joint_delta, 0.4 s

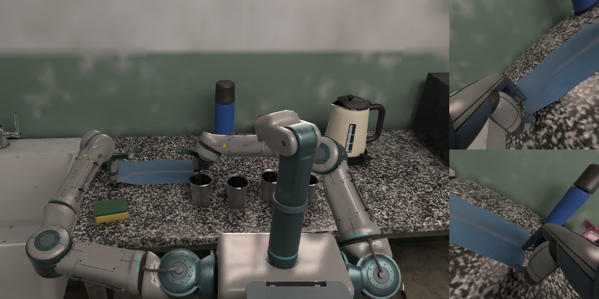R joints 130 -10 56 72 84 59 -106, 593 193 33, 10 21 -97, 99 -6 9, 17, tips 15 23 122, 15 73 123, 7 36 86, -9 31 75, -18 32 67. L joints 121 85 72 96 -77 -73 37, 570 455 32, 9 1 -100, -99 -8 -9, 17, tips 15 -23 122, 15 -72 123, 7 -36 86, -8 -30 76, -18 -32 66. Torso joints 624. Camera -552 155 804, 86 -4 -51, -3 -100 3

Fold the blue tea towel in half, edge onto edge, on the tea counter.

R507514525493537537447501t500500500i500499500m500500500r500500502l500501504 L520489509488548423517500t500500500i500500500m500500500r500499502l500499504
